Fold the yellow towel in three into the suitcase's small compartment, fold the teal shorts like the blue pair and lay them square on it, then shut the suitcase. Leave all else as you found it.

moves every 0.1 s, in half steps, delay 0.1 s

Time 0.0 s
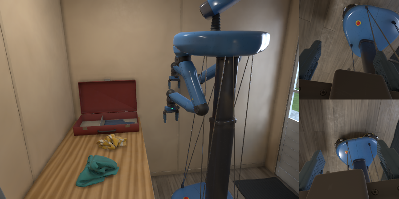C516 R563615748500600500595500531094e612582690 L542657626500600500595500531094e584607559

hold
L498502507
L493504517
L488506527503498501500
L484506535
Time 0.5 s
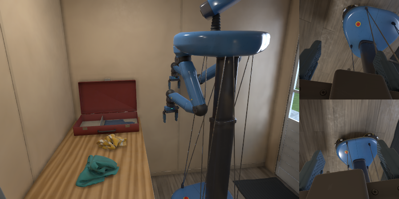C516 R563615748500600500595500531094e612582690 L540658630500600501595500532094e582609562

L478506543503498501500
L472508549
L465506554503496501500
L459504555503494503500
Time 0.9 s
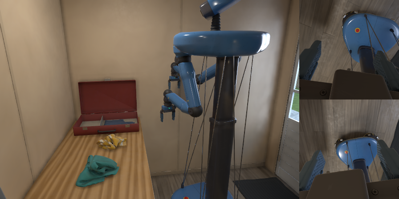C516 R563615748500600500595500531094e612582690 L534659641499600502594500534094e575615572

L453500555503492503500
L447496555505488503500
L436488555508482504500
L427478553508476506500
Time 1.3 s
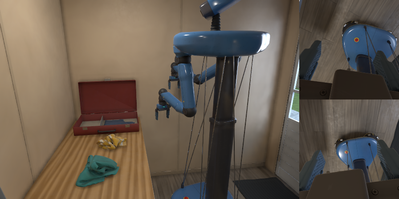C516 R563615748500600500595500531094e612582690 L522658653496600506590501543094e568619586

L418468546508474506500
L411460538508474506500
L410456527508472506500
L410456515508472506500
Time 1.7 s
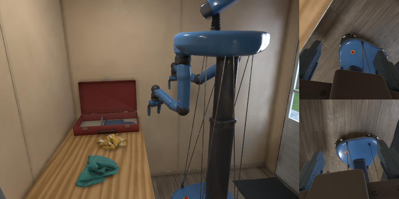C516 R563615748500600500595500531094e612582690 L502650662490599511579501561094e558621600

L415460498508474506500
L421464484506472506500
L423468471504470505500
L420468461504470505500
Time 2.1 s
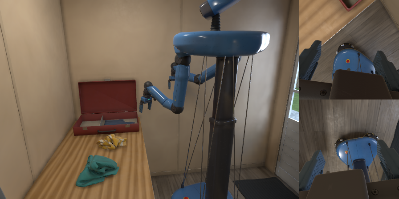C516 R563615748500600500595500531094e612582690 L484642659484598513564500577094e549620607

L419468457504472505500
L417470453504472505500
L418472449504470505500
L419472447504470505500
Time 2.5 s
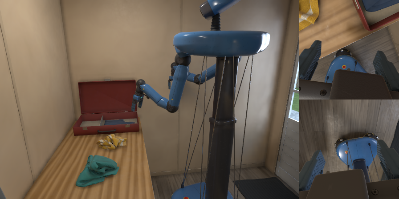C516 R563615748500600500595500531094e612582690 L465635648478597512545499589094e540618610

L425470445504470505500
L431472443504470505500
L437474443504472505500
L444476445503472503500
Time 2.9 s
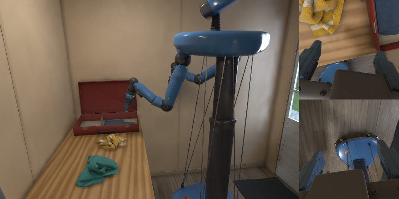C516 R563615748500600500595500531094e612582690 L449629636473596510524497597094e530615609

L451476440501474504500
L455478435501474502500
L460478429501474502500
L466478421501474502500
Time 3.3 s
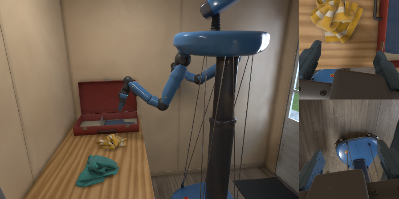C516 R563615748500600500595500531094e612582690 L439625621470595505504496600094e522613606

L469480413501474502500
L474480409501476502500
L481482409501476502500
L485484415501478502500
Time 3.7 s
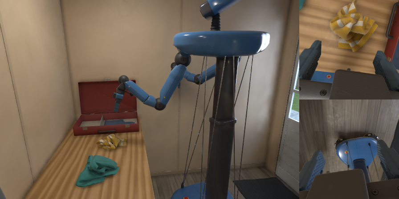C516 R563615748500600500595500531094e612582690 L433620602468595500484495599094e517611600

L489486422501480502500
L491488429501482502500
L495490439501486502500
L498492448501488502500
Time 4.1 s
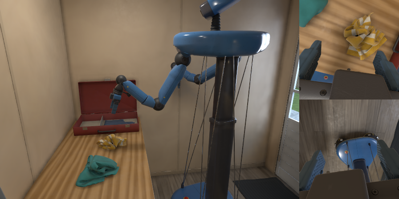C516 R563615748500600500595500531094e612582690 L431618585468595497471493596094e515609595

L499494458498490501500
L500494468498492501500
L500496481
L499498492500498500500
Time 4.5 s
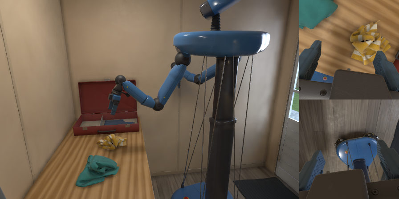C516 R563615748500600500595500531094e612582690 L431617578467594494466494594094e514608592

hold
hold
L501500502
hold
L501498504 B500500502
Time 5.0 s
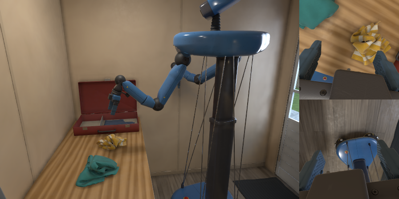C516 R563615748500600500595500531094e612582690 L431617578467594494465494594094e514608592

L501498508 B500500503
L499500511500502500500 B500500504
L498500513 B500500505
L499500515500502500500 B500500506
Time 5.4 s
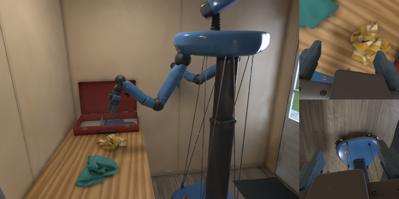C516 R561615748500600500595500532094e611582690 L431617578467594494465494593094e514609592

L497500518500504500500 B500500507
L499500521 B500500508
L499500523500504500500 B500500509
L498500526500504500500 B500500510
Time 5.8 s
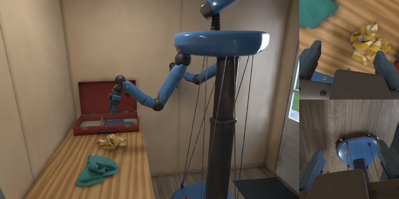C516 R558615746500600500594500535094e609582690 L431617578467594494465494593094e514609591

L497498528500504500500 B500500511
L497498530500506500500 B500500512
L498500532503506501500 B500500513
L497500537502506499500 B500500514
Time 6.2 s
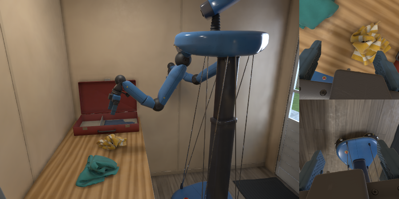C516 R553615744500600500593500538094e605582690 L431617578467594494465494594094e514609590

L498500539500506500500 B500500515
L497500541500506500500 B500500516
L497500543500506500500 B500500517
L495498544500508500500 B500500517
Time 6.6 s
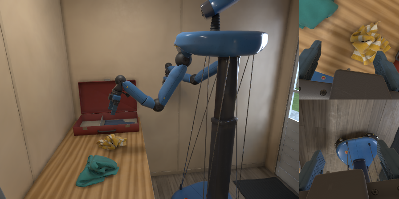C516 R546615741500600500591500542094e601582689 L431617578467594494465494593094e514609588

L496500546500508500500 B500500518
L497500547500508500500 B500500519
L495500550500508500500 B500500520
L496498552500508500500 B500500520
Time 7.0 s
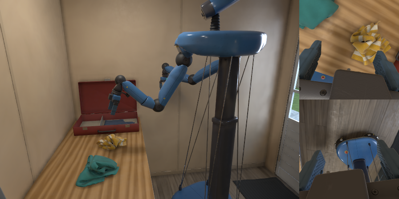C516 R538615737500600500588500547094e595582688 L431617578467594494465494594094e514609586

L497498554500508500500 B500500520
L497500554502508499500 B500500521
L495500556502508499500 B500500522
L496498558501510502500 B500500522
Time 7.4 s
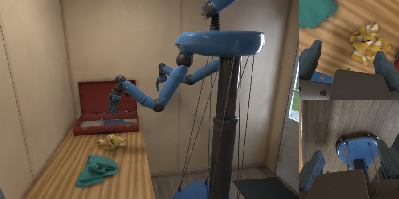C516 R529615731500600500585500553094e590582687 L431617578468594494465494593094e514608584

L496498558501510502500 B500500523
L496500558500510500500 B500500523
L494500559500510500500 B500500523
L495498561500510500500 B500500524
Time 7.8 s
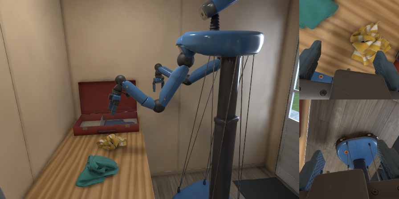C516 R519615725500600500581500559094e583582685 L431617578467594494465494594094e515608582

L495498563500510500500 B500500524
L495500563502508499500 B500500524
L495500563502508499500 B500500524
L495500563500510500500 B500500525
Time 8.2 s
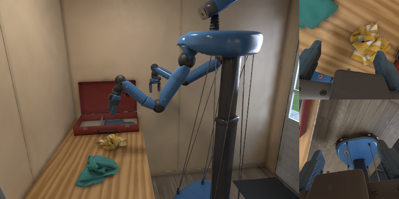C516 R510615717500600500576500565094e577582682 L431617578467594494465493593094e515607579

L495500563500510500500 B500500524
L497498562500510500500 B500500524
L497498562500510500500 B500500524
L495500563501510502500 B500500525
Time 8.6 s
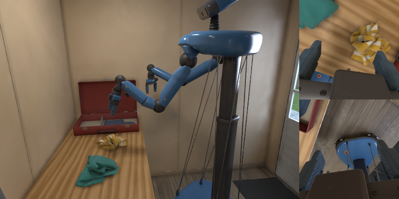C516 R501615709500600500571500571094e570582679 L431617578468594494465494593094e516607577

L495500563501510502500 B500500524
L495498561502510499500 B500500524
L495498561502510499500 B500500523
L497500560500510500500 B500500523
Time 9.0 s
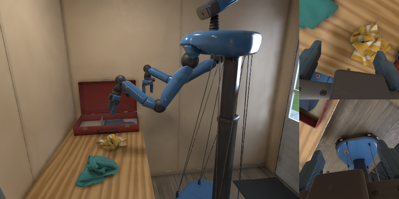C516 R493615700500600500565500576094e565582675 L431617578467594494465493593094e516606575

L496500558500510500500 B500500523
L495498556500510500500 B500500523
L495498556500508500500 B500500522
L497498556500508500500 B500500522
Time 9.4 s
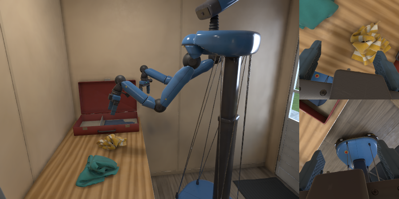C516 R486615691500600500560500580094e559582671 L431617578467594494465494594094e517604573

L497500554500508500500 B500500521
L497500554500508500500 B500500520
L496498552503508501500 B500500520
L497498549503508501500 B500500520
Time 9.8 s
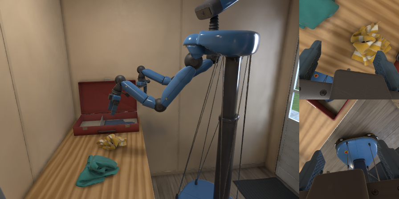C516 R480615682500600500554500584094e555582667 L431617578467594494465494593094e517603571

L497500547500508500500 B500500519
L496500546500508500500 B500500517
L497500543500508500500 B500500517
L499500540500506500500 B500500516
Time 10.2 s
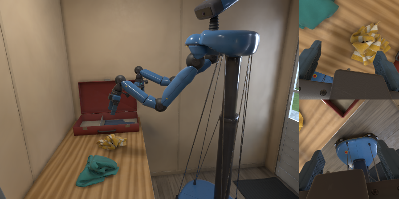C516 R476615674500600500549500587094e551582664 L431617578467594494465493594094e518602570

L497498541500506500500 B500500516
L495498537500506500500 B500500515
L497498535500506500500 B500500514
L498500532500506500500 B500500512
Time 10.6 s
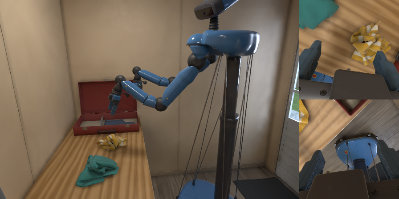C516 R472615667500600500545500589094e548582661 L431617578467594494465494593094e518601569

L499500530 B500500511
L499498528500504500500 B500500511
L498498526 B500500510
L499498521500504500500 B500500509
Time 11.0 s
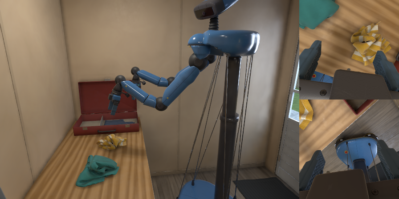C516 R470615662500600500542500591094e546582658 L431617578467594494465494593094e519600568

L500498519 B500500508
L499500517503502501500 B500500507
L499500515503502501500 B500500506
L500500513500502500500 B500500505
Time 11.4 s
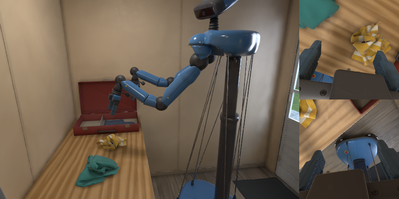C516 R468615658500600500540500592094e544582657 L431617578467594495464493593094e519600567

L499498509 B500500503
L500500506500502500500 B500500502
L501500504
hold
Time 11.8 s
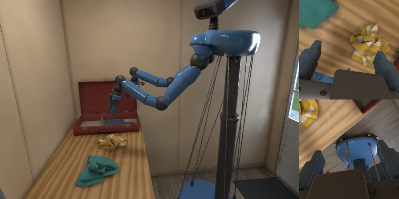C516 R468615657500600500539500592094e544582656 L431617578467594494465493593094e519599567

hold
B500499502
B502493511
B505484525
B508475540
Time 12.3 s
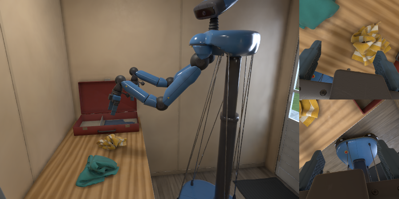C516 R467615655500600500537500593094e542582657 L432617575467594494463493593094e521599567

B510467552
B512461560
B513458566
B514457570
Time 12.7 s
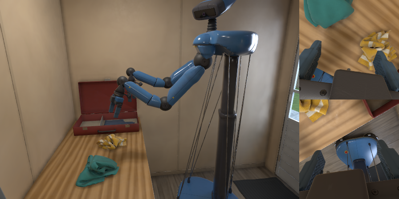C516 R460615646500600500521500598094e534582660 L439617561469594488448493585094e529599568

B514457570
B514459567
B512463560
B510469550
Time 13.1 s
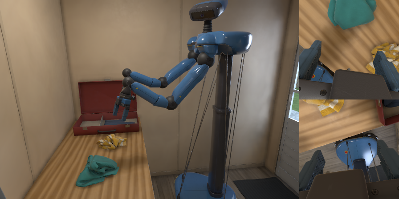C516 R455615632500600500499500600094e524582661 L452617544472594482431493572094e538599570

B507476538
B505485525
B502494511
hold
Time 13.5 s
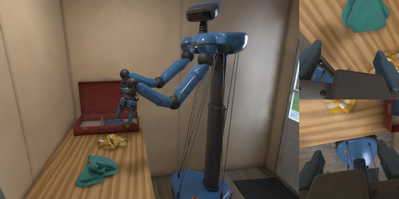C516 R452615625500600500489500599094e519582661 L459617538474594479424493564094e541599571

hold
hold
hold
hold
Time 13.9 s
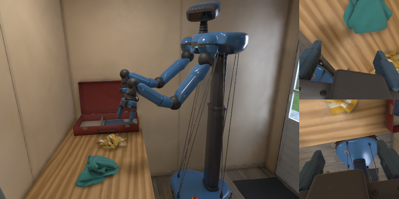C516 R453615623500600500489500599094e520582660 L459617536474594479424493564094e541599571

R502504506 L501504510499504498500 B500500500
R506510504 L506510517499510496500
R509516503 L509516522499516496500
R514522504 L512520530498522494500
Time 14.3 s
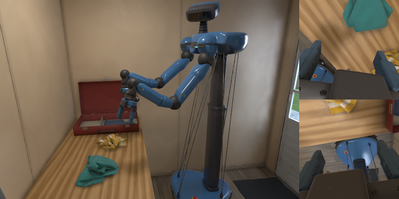C516 R453617625500600500489500599094e521584661 L460618540475595480427495568094e543601572

R518526509 L517526539496528493500
R519530513 L519530544496532493500
R520532515 L520530548497534490500
R520532515 L520530548497534490500
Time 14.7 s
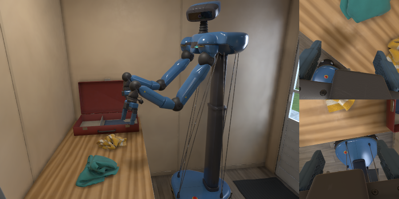C516 R457623626500600500489500599094e525589663 L463625548475595483444500583094e548605576

R519530513 L523532545497534490500
R521530512 L525530544498534492500
R523530513 L525528544498534492500
R523528513 L527530544498534492500
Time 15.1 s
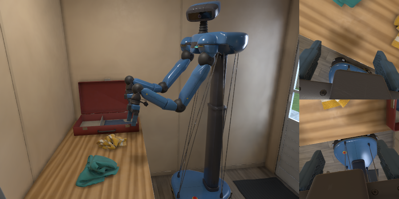C516 R462630630500600500489500599094e530596666 L469632558478597487468506595094e553609581

R523528513 L529528543498534492500
R524528515 L529526543496534493500
R524528515 L530526541496534493500
R524526515 L532526540498534492500
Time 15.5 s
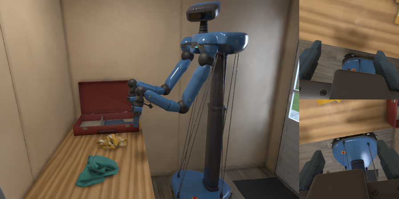C516 R467637633500600500489500599094e535601669 L475638568480597489495510599094e560613584

R526524515 L534524539498534492500
R526524515 L533524537498534492500
R526526515 L535524537498534492500
R526524515 L535524537499536492500
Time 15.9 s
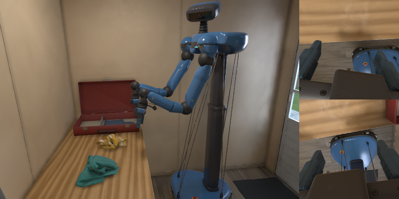C516 R472643636500600500489500599094e541606673 L482643577483598492522511597094e567616587

R528522514 L537522534500536494500
R528522516 L538520534498534494500
R528522516 L540520533498534494500
R528520516 L540520531498534494500
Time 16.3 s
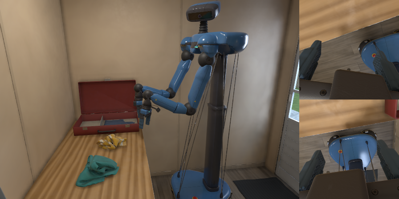C516 R479648640500600500489500599094e548610676 L490649585487599495548511587094e575618589

R528520516 L540520531499534492500
R528520516 L540518531500534494500
R529520518 L540518527498534494500
R529518518 L542518526498536494500
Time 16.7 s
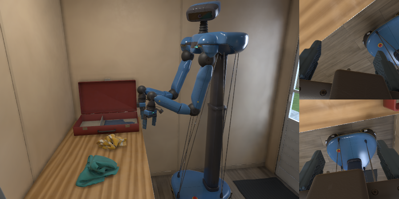C516 R485652643500600500489500599094e554614680 L500653591490599497570509571094e582619590

R530516515 L544514526500536494500
R530516515 L545514523500534494500
R531514517 L545514521500534494500
R531514517 L545514521500534494500
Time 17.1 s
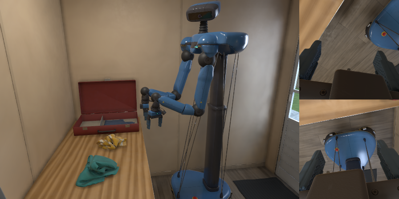C516 R492656647500600500489500599094e561617684 L509657597494600498587506549094e590620590

R531514517 L542512520501534496500
R528512516 L542512518501534496500
R526510515 L539510515501530496500
R523508511 L532506513501524496500
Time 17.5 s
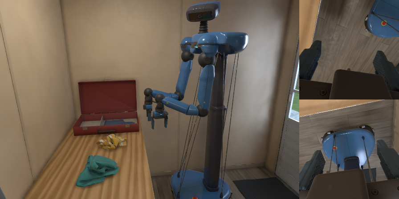C516 R498659651500600500489500599094e568619687 L519659601498600499597502524094e597621589

R516506510 L524504509501518496500
R511504507 L516504505499512498500
L509502503499506498500
R502500499 L503500501
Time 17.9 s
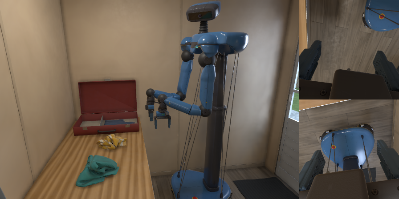C516 R501660653500600500489500599094e571619688 L524660603500600499599500512094e600621588

hold
R500500500
hold
B502500500
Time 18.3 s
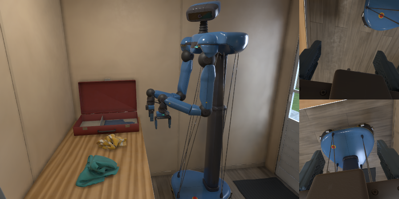C516 R501661653500600500489500599094e571619688 L524660603500600500599500512094e600621588

B506500500
B511500500
B515500500
B519500500
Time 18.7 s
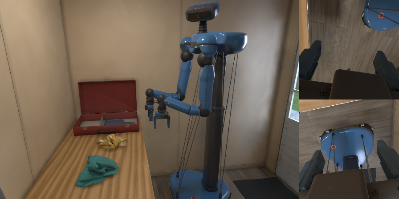C516 R498660652500600500489500599094e567619688 L520660603500600499599500512094e595621588

B522500500
B525500500
B528501500
B532501501
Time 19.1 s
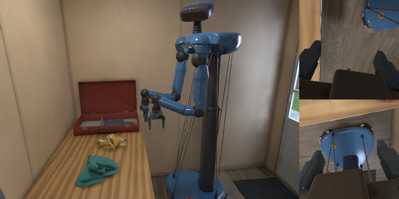C516 R486660651500600500489500599094e555619687 L509660601500600499599500512094e584621586

B534500501
B536500500
B537500500
B538500500
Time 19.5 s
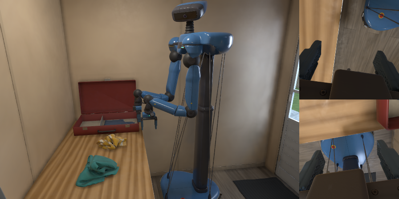C516 R470661649500600500489500599094e539619685 L493660599500600500599500512094e569621585

B539500500
B539501500
B538501501
B537500501
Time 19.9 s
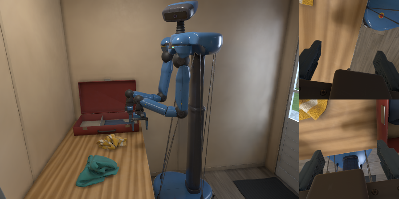C516 R453661646500600500489500599094e522619682 L475660597500600499599500512094e551621582

B537500500
B535500500
B533501500
B530500500
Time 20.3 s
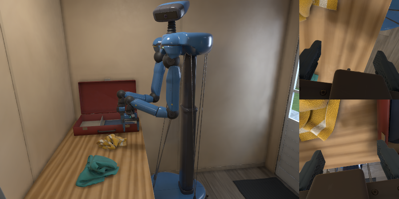C516 R437661645500600500489500599094e506619681 L459660595501600499599499512094e536621581

B527500500
B524500500
B521501500
B517500500
